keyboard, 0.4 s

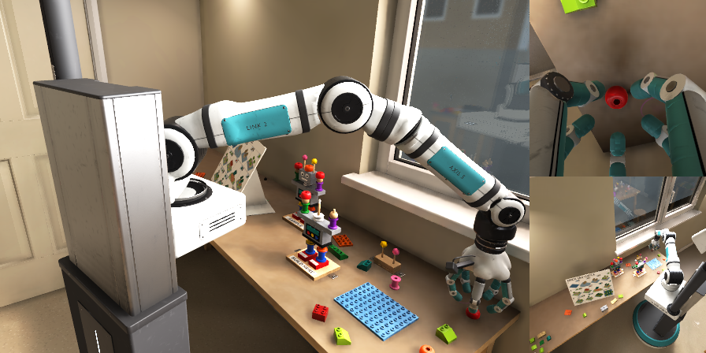R 515 566 692, 4 100 5, 59 -7 81, 54, tips 0 -35 146, 33 -11 147, 21 29 146, -21 29 147, -33 -11 147. Base. Camera 619, 0 35 94, 100 -1 0

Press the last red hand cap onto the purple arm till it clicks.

> d3 f29 w1 x14 thumb 0 7 0 index -6 1 0 middle -4 -5 0 ring 4 -5 0 little 6 2 0
